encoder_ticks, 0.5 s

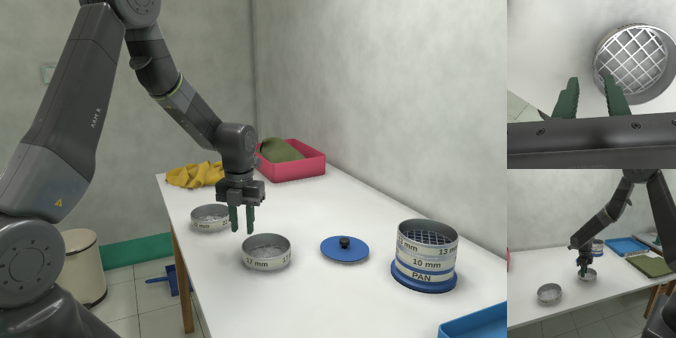R joints -8 45 91 0 45 -11, 550 7 78, 0 0 -100, 33 -94 0, 30. Torso joints 475. Base. Camera -54 -565 520, 71 62 -33, 64 -76 -5
1953,2560,3078,2048,2554,1924,30,475,0,0,2048

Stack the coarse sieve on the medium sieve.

1956,2616,3087,2048,2490,1920,30,475,0,0,2048
